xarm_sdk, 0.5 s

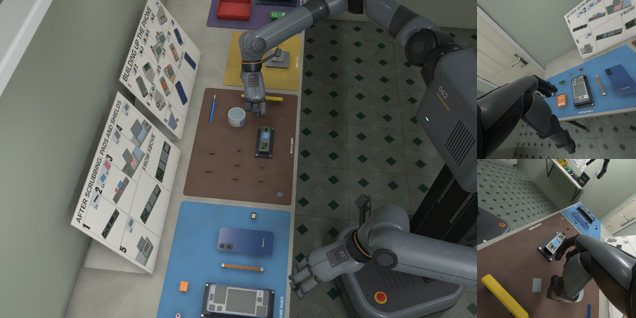R 493 -418 873, 1 -1 -100, 21 98 -1, 18, tips 17 23 107, 26 70 109, 6 44 75, -13 40 67. L 561 239 1066, 0 0 -100, -100 0 0, 96, tips 17 13 122, 29 -106 123, 6 -107 125, -18 -107 121. Camera 841 580 2074, -16 -56 -82, -96 28 -1
right.set_servo_cartesian([492.8, -418.3, 873.0, -179.7, 0.9, 168.0])
right.set_gripper_position(158)
right.move_thumb(16.9, 22.8, 107.0)
right.move_index(26.1, 70.5, 109.2)
right.move_middle(5.6, 43.8, 74.5)
right.move_ring(-13.1, 39.9, 66.6)
left.set_servo_cartesian([560.8, 239.0, 1066.3, -180.0, 0.0, -90.0])
left.set_gripper_position(850)
left.move_thumb(16.9, 12.6, 122.0)
left.move_index(29.1, -106.0, 123.5)
left.move_middle(5.6, -106.9, 124.6)
left.move_ring(-18.0, -107.0, 121.0)

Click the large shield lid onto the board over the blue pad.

right.set_servo_cartesian([490.3, -445.2, 852.4, -179.1, -0.1, 194.8])
right.set_gripper_position(160)
right.move_thumb(17.0, 22.6, 107.0)
right.move_index(25.9, 70.5, 109.3)
right.move_middle(5.6, 43.8, 74.7)
right.move_ring(-13.1, 39.9, 66.7)
left.set_servo_cartesian([560.8, 239.1, 1066.2, -180.0, 0.0, -90.0])
